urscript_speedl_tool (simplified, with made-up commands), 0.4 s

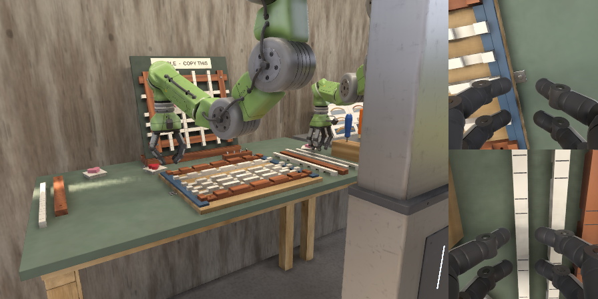R 419 314 1278, 0 100 0, -87 0 -49, 23, tips 18 -20 146, 18 19 147, -18 19 147, -18 -19 147. L -184 245 896, 1 100 -1, -95 0 -31, 22, tips 18 19 146, 18 -19 146, -18 -20 146, -18 19 146. Base. Camera 1210, -1 24 97, 100 3 0

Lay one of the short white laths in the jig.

right: speedl(in_tool([0.001, -0.002, 0.051, 0.00, 0.00, 0.00]), a=5)
right: rq_move(209)
right: set_thumb([0.000, 0.000, 0.000])
right: set_index([0.000, 0.000, 0.000])
right: set_middle([0.000, 0.000, 0.000])
right: set_ring([0.000, 0.000, 0.000])
left: speedl(in_tool([0.000, 0.000, 0.000, 0.00, 0.00, 0.00]), a=5)
left: rq_move(210)
left: set_thumb([0.000, 0.000, 0.000])
left: set_index([0.000, 0.000, 0.000])
left: set_middle([0.000, 0.000, 0.000])
left: set_ring([0.000, 0.000, 0.000])
set_base([0.000, 0.000, 0.000])
